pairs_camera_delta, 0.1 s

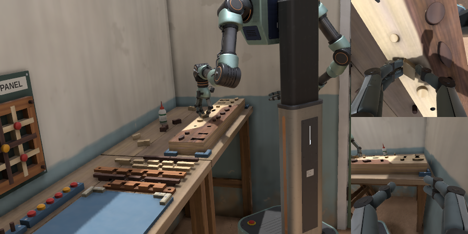R 583 -117 2210, -92 23 31, 26 -25 93, 58, tips 0 -38 146, 12 37 147, -12 37 147. L 156 -17 1943, 8 96 27, 64 15 -75, 23, tips 0 20 146, 12 -20 147, -12 -20 147. Base. Camera 534, -9 -97 -23

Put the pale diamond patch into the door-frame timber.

R: position x=+0 y=+0 z=+1 rotation rx=-0.1 ry=+0.0 rz=+0.0 grip=-1 thumb thumb_x=+0 thumb_y=+0 thumb_z=+0 index index_x=+0 index_y=+0 index_z=+0 middle middle_x=+0 middle_y=+0 middle_z=+0 | L: position x=+1 y=+4 z=+1 rotation rx=-1.4 ry=+0.0 rz=+0.5 grip=-15 thumb thumb_x=+0 thumb_y=-6 thumb_z=-2 index index_x=+0 index_y=+4 index_z=-1 middle middle_x=+0 middle_y=+4 middle_z=-1 | base forward=+0 left=+0 turn_left=+0.0
